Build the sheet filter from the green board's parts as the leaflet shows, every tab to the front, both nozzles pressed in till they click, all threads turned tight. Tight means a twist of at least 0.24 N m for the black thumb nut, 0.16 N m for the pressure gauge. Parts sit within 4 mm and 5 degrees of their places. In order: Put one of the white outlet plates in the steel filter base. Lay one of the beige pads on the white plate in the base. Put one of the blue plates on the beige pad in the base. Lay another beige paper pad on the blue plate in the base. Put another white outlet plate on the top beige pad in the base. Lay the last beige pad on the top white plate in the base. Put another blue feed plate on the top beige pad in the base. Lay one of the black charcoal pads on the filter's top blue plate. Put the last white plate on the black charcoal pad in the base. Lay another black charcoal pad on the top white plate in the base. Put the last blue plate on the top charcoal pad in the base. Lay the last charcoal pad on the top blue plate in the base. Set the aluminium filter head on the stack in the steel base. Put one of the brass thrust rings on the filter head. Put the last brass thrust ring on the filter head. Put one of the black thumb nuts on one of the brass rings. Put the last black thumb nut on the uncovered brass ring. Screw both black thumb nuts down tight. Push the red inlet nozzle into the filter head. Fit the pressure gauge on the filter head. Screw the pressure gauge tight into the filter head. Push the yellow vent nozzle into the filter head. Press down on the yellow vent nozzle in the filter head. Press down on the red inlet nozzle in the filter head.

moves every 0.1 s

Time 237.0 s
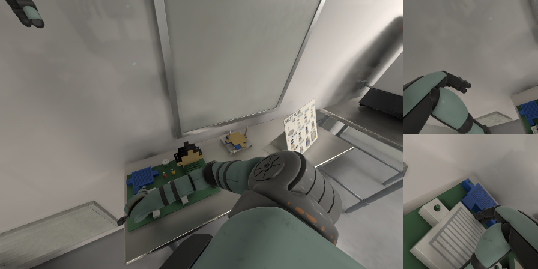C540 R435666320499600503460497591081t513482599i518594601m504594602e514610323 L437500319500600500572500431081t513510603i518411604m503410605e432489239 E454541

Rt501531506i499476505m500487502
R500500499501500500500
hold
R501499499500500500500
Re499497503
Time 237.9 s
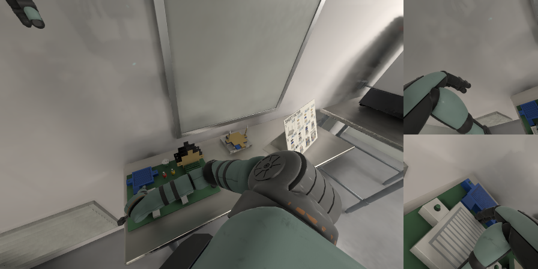C540 R435666320499600503459497591081t513483600i518594601m504594602e513610323 L437500319500600500572500431081t513510603i518411604m503410605e432489239 E454541

R500487500
R502472501
R505459502t498529505i499474506m500486502e506496508
R513455508e511494512
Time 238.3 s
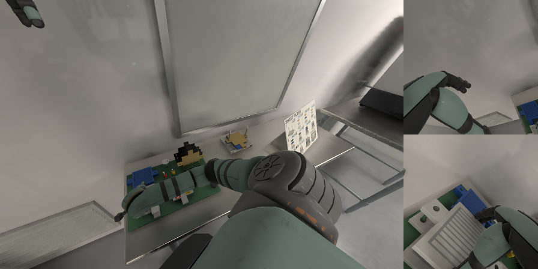C540 R436655320499600503459497591081t514484601i518595601m504595602e516609325 L437500319500600500572500431081t513510603i518411604m503410605e433489239 E454541

R521455515e518494515
R528460521e525493517
R532467525e530490518
R535472528t499528504m500485502e535487519
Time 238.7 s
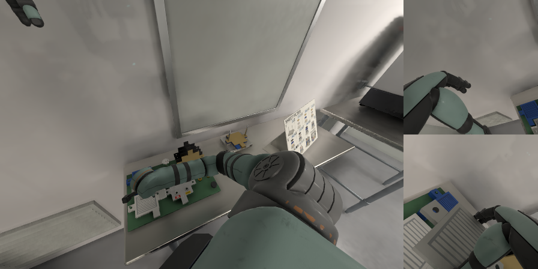C540 R447638329498600503459497591081t512483600i518595601m503595602e527605333 L437500319500600500572500431081t513510603i518411604m503410605e432489239 E454541

R538475530e539483519
R539479530e542480518
R540482530e544476515
R540484531t499526505i500473506e546473512
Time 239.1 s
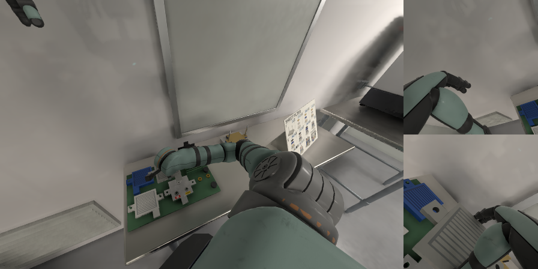C540 R464630343498600503459497591081t513484601i518595601m503595602e545597340 L437500319500600500572500431081t513510603i518411604m503410605e432489239 E454541

R540486531e546469509
R540487531
R541489531
R541490531
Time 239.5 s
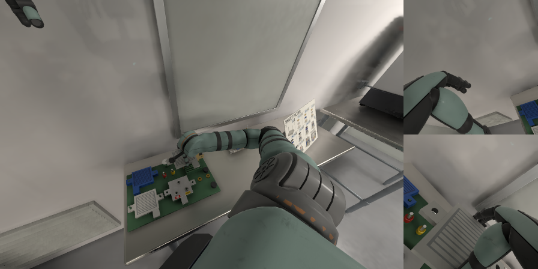C540 R481625357498600503459497591081t512482600i519594602m504594603e566582342 L437500319500600500572500431081t513510603i518411604m503410605e432489238 E454541

R541491531
R541492531500501500500
R541493531
R541494532
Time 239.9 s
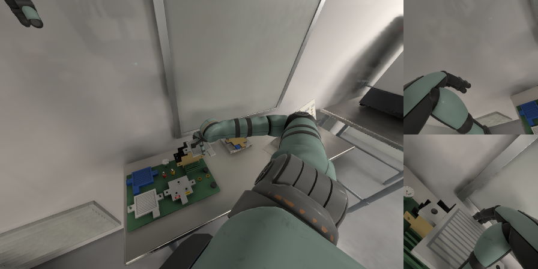C540 R499622372498600503460497591081t512482599i519593602m504593603e582564338 L437500319500600500572500431081t513510603i518411604m503410605e432489238 E454541

R541495532
R541496531
R541497531
R540498531t501528506i498476505m500487502
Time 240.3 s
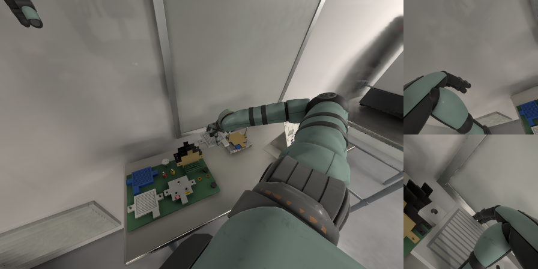C540 R517621387498600503460497591081t511482599i519593602m504593603e588547334 L437500319500600500572500431081t513510603i518411604m503410605e431489238 E454541

R540499531
R541500531
R540501531
R537502528
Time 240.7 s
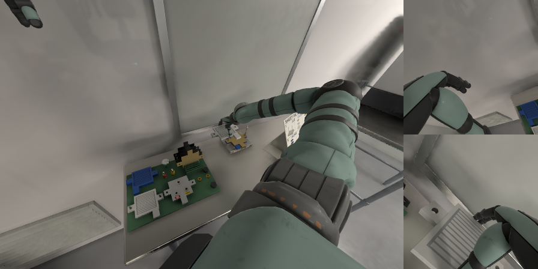C540 R535622402498600503460497591081t512482600i518594602m503593603e588539333 L436500319500600500572500431081t513510603i518411604m503410605e431489238 E454541

R534502525
R531503522500500499500
R530504522
R531507524
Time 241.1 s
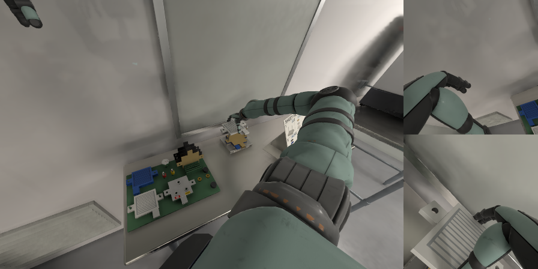C540 R549624413498600503460497592081t512482600i518594602m503593603e589545333 L436500319500600500572500431081t513510603i518411604m503410605e431489238 E454541

R532511524
R524514516
R513513507
R504506502
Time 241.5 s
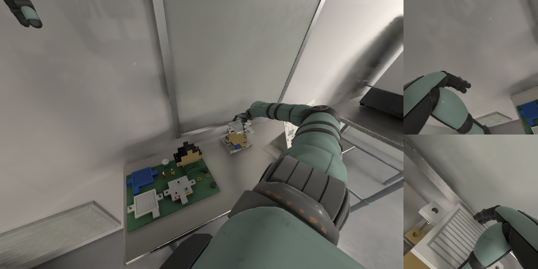C540 R560630421498600503460497592081t512482600i518594602m503593603e588559334 L436500319500600500572500431081t513510603i518411604m503410605e431489238 E454541

hold
hold
hold
hold
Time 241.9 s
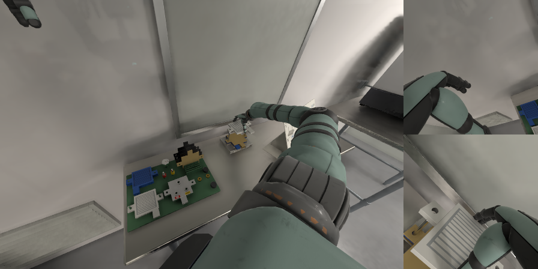C540 R560631422499600503460497592081t512482600i518594602m503593603e588560334 L436500319500600500572500431081t513510603i518411604m503410605e431489238 E454541

Rt501527506i499475505m500486502
R501498500499500502500
R501498501498500503500
R500498501498500504500
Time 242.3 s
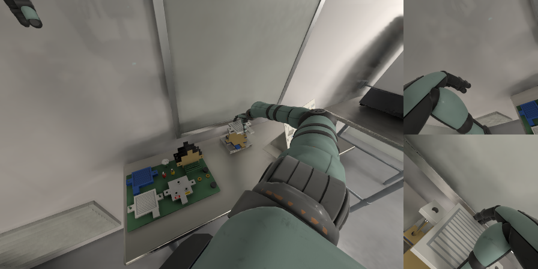C540 R560631422497600501460497592081t513481600i518593602m503593603e588562334 L436500319500600500572500431081t513510603i518411604m503410605e431489238 E454541

R500499500499500504500
R500498499499500502500t499527506m501487502
R500498498500500501500
hold
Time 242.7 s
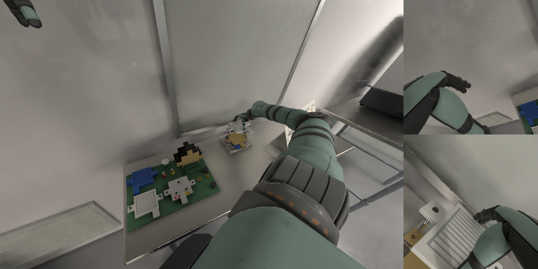C540 R560631423493600500460497592081t513481600i518593602m504593603e587564334 L436500319500600500572500431081t513510603i518411604m503410605e431489238 E454541

hold
Rt498527506
hold
hold
R500496498
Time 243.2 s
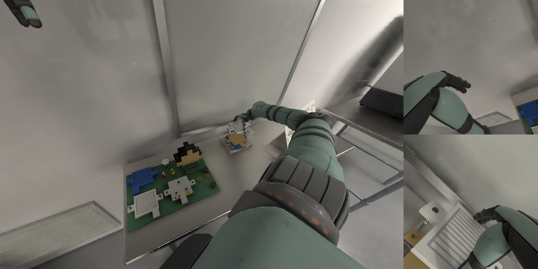C540 R560632423493600500460497592081t513481599i518593602m504593603e587564334 L436500319500600500572500431081t513510603i518411604m503410605e431489238 E454541

hold
hold
hold
R499499498
R499501498500500499500
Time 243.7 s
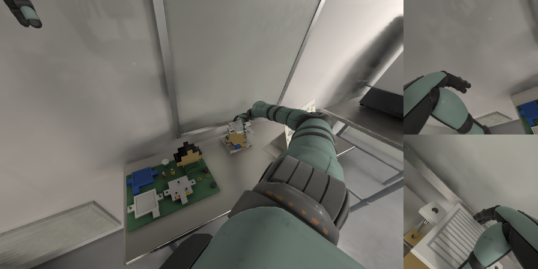C540 R560632423493600500460497592081t512481599i518593602m504593604e587564334 L436500319500600500572500431081t513510603i518411604m503410605e431489238 E454541

R499502498
R500502498
R500502498
R500502498
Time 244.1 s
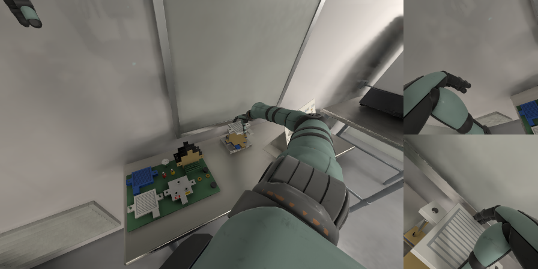C540 R560633423493600500460497592081t512481599i518593602m504593604e587566334 L436500319500600500572500431081t513510603i518411604m503410605e431489238 E454541

R500501498
R500500498
hold
hold
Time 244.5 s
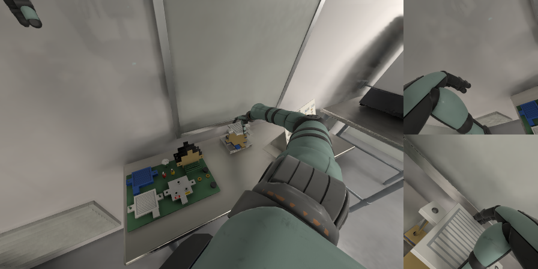C540 R560635423493600500460497592081t512481599i518593602m504593604e586567334 L436500319500600500572500431081t513510603i518411604m503410605e431489238 E454541

hold
R499500498
R499505498501501499500
R499511498
R499517498
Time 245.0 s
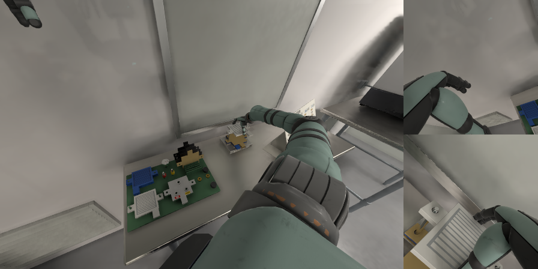C540 R560637423494600501461497592081t512481599i518593602m504593604e586569335 L436500319500600500572500431081t513510603i518411604m503410605e431489238 E454541

R500520498t500526506
R499521498
R499520498
R500519497
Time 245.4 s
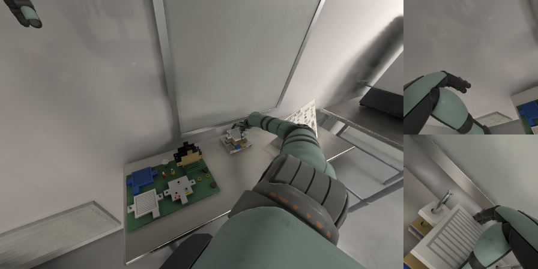C540 R560648423494600501461497592081t512481599i518593602m504593604e582577335 L436500319500600500572500431081t513510603i518411604m503410605e431489238 E454541

R499516498
R499512498
R499507498
R500504498t500520505i500482504m500490501
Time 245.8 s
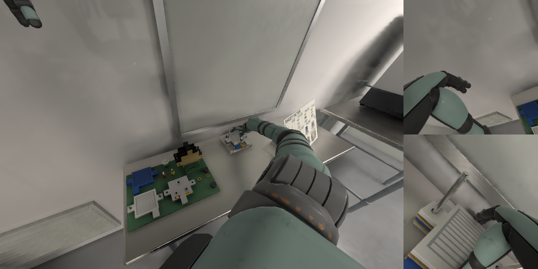C540 R560655423494600501461497592081t512481599i518593602m504593604e578582335 L436500319500600500572500431081t513510603i518411604m503410605e431489238 E454541

Rt500506502i500494502m500497500
Rt500499500i500501500m500501500
Rt500498499i500501500m500501500
Rt499498498i500500499m500501499
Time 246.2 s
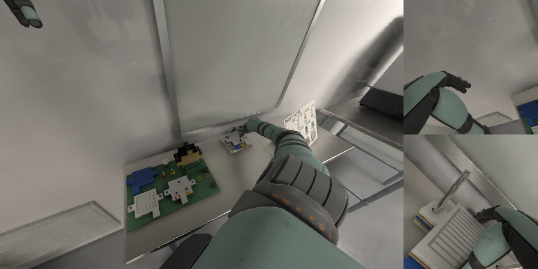C540 R560655423494600501461497592081t512479599i518596601m504595603e578583335 L436500319500600500572500431081t513510603i518411604m503410605e431489239 E454541

Rt500498498i500501499m500501498
Rt500496497i500505496m500506496
Rt500493494i500510492m500510493
Rt500494494i500508494
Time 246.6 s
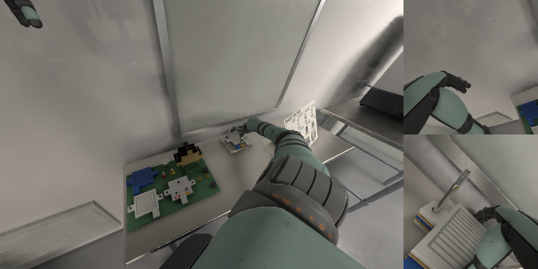C540 R560656423494600501461497592081t512475595i518600597m504600599e578583335 L436500319500600500572500431081t513510603i518411604m503410605e431489238 E454541

Rt501498497
Rt501501500
Rt501502502
hold
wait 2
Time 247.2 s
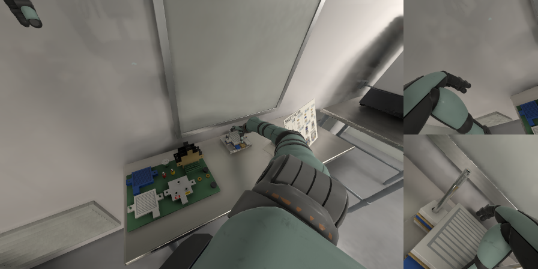C540 R560656423494600501461497592081t513474594i518605594m504605595e578583335 L436500319500600500572500431081t513510603i518411604m503410605e431489238 E454541

R500492498
R500485498
R500474498
R500464498t500502502i500497502m500497502e515472500
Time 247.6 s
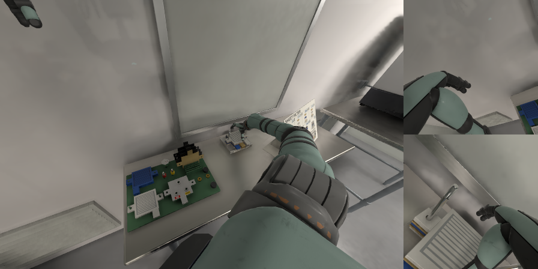C540 R560648423494600501461497592081t513474594i518605594m504605595e581578335 L436500319500600500572500431081t513510603i518411604m503410605e431489238 E454541

R500460497t500507505i500492506m500492506
R500460497t500511507i500488508m500488508
R497459493498498499500t500510506i500488508m500488508
R493460487495494498500i500487507m500488505
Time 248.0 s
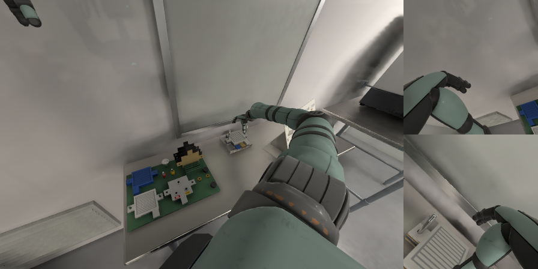C540 R559631421496600499459499591081t513484601i518594602m504593604e587563334 L436500319500600500572500431081t513510603i518411604m503410605e431489238 E454541

R484467475491487497500t500504502i500487504m500488502
R476477464486479496500t500504502i500487502m500488501
R471484461484475496500t500508503i500490500m500488500
R469489463485473496500t500512503i500489500m500487501
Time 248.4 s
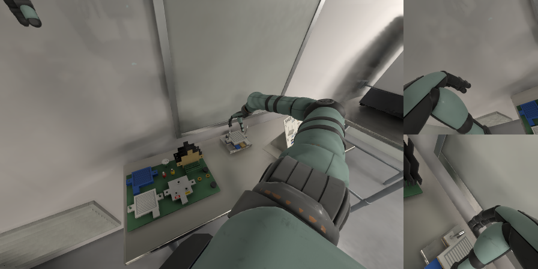C540 R549622406506598480434519573075t513490603i518578605m504578605e589553334 L436500319500600500572500431081t513510603i518411604m503410605e431489238 E454541

R469492466486471497500t500511502i500488500m500488500
R470494468487470499500t500508500i500487500m500488500
R470496470488470500500t500510500i500488500m500488500
R470497472490470500500t500510500i500488500m500488500
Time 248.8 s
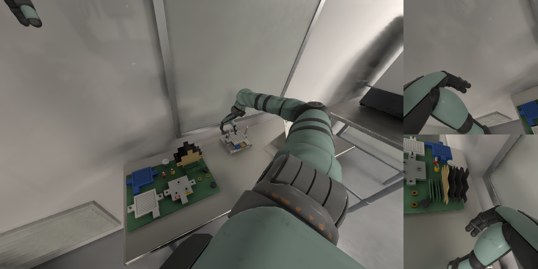C540 R536621393520593469411531533047t513503605i518563605m504563606e584557338 L436500319500600500572500431081t513510603i518411604m503410605e431489238 E454541

R469498475491469500500t500511500i500489500m500488500
R469498476492469501500t500511500i500495500m500494500
R469499477492469502500t500510500i500496500m500496500
R469500479493469502500t500511500
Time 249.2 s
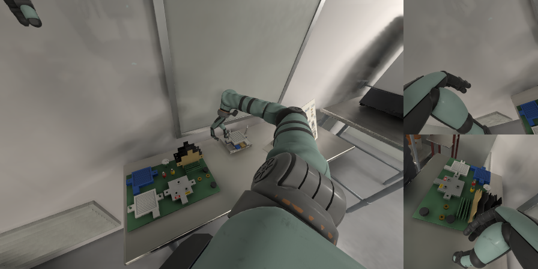C540 R524621383534589471406531485027t513515605i518555606m504555606e575565343 L436500319500600500572500431081t513510603i518411604m503410605e432489238 E454541

R469500481494469502500t500509500i500499500
R470500481495469502500t500508498i499494498m500496498
R470501482495469502500t500502500i500499500m500499500
R470501483495470502500t500504499i500498499m500499499
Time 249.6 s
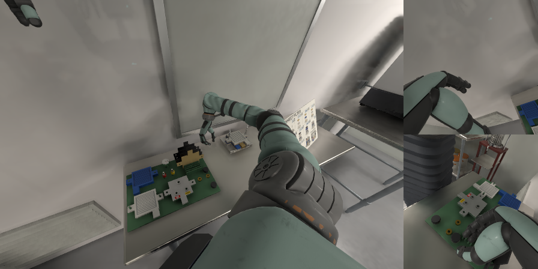C540 R511622376543589482423525441016t513523604i518551605m504552605e561570348 L437500319500600500572500431081t513510603i518411604m503410605e432489238 E454541

R470502485496470503500t501512497i500494498m500497499
R470503486496469503500t500501500i500501500m500501500
R470503486496469502500t500506499i500497500m500499500
R470503487497470502500t499495502i500505502m500503501
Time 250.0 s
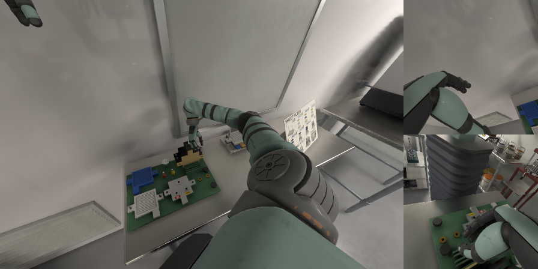C540 R498624371544590497458518411009t513529603i518549604m504552604e545574351 L437500319500600500572500431081t513510603i518411604m503410605e432489238 E454541

R469505489497470501500t499497501e458499502
R469506490497469501500e456493502
R469507492498469501500e456492499
R468509493498469500500e453495494
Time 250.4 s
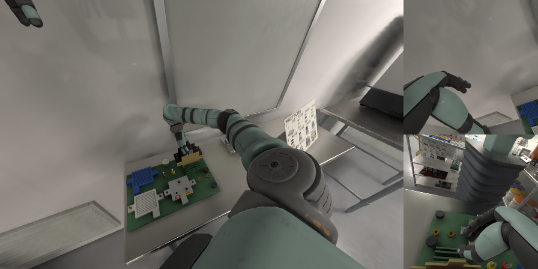C540 R484628368541590514504513401015t513525604i518553606m504554605e526572351 L437500319500600500572500431081t513510603i518411604m503410605e432489238 E454541

R468513495498470499500e449499489
R470516497498472499500e451506484
R479516498499480499500e465511483
R490514498500489500500
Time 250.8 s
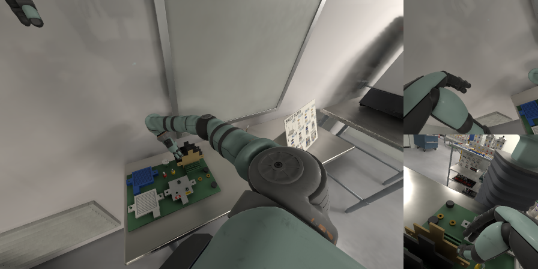C540 R473636368536590524539509408015t513525604i518553606m504554605e507574346 L437500319500600500572500431081t513510603i518411604m503410605e433489238 E454541

R498507498
R501501498501499500500
R501499499
hold
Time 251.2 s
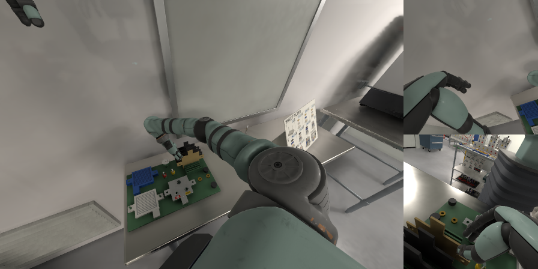C540 R472637368535590526541510409015t513525604i518553606m504554605e505576344 L437500319500600500572500431081t513510603i518411604m503410605e432488238 E454541

R500498498
R500499498
R501502498
R502505498
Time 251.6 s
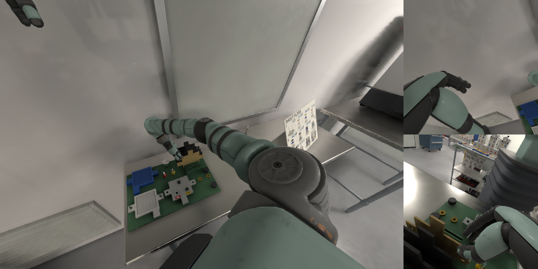C540 R473639368535590525541510409015t513525604i518553606m504554605e505576344 L437500319500600500572500431081t513510603i518411604m503410605e433489238 E454541

R504508499
R505510499
R505510500
R505509500
